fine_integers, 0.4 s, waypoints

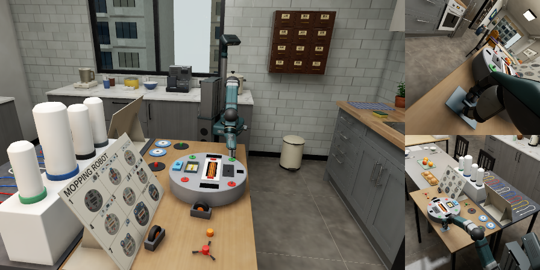R 255 -661 884, 0 0 -100, 27 -96 0, 17, tips 15 31 124, 24 62 125, 7 63 125. Base. Camera 537 -1830 1495, -33 87 -37, 93 37 2
25487,-66090,88362,-31131,-4205,42,1668,1510,3095,12397,2353,6243,12534,672,6283,12489,0,0,0

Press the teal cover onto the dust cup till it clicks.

25491,-66098,88050,-31133,-4225,11,595,1511,3588,12413,2358,5502,12544,671,5688,12490,-2,0,-3
